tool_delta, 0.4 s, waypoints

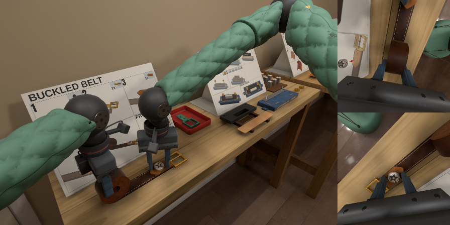R -41 443 455, 0 100 0, -98 0 -17, 40. L -174 411 349, -1 100 -1, 62 0 -79, 38. Camera 470, -1 50 87, 100 2 0

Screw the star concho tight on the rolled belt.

R500500500500500394500 L500500500500501500462
